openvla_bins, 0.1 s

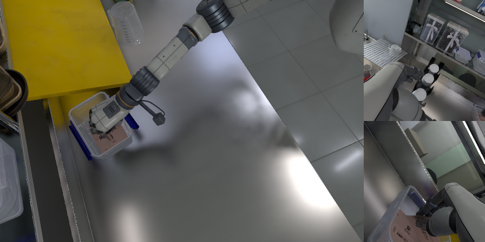R -229 33 854, -34 39 85, -73 47 -51, 0, tips 15 38 125, 22 52 126, 4 50 127, -13 47 122, -27 49 109. L 336 120 331, -70 -9 71, 45 -82 34, 96, tips 15 12 123, 21 -106 124, 4 -106 125, -13 -107 122, -28 -104 102. Camera 838, -7 -45 -89

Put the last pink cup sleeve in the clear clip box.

129 130 133 128 128 128 0 128 128 128 128 128 128 128 128 128 128 128 128 128 128 128 128 128 128 128 128 128 255 128 128 128 128 128 128 128 128 128 128 128 128 128 128 128
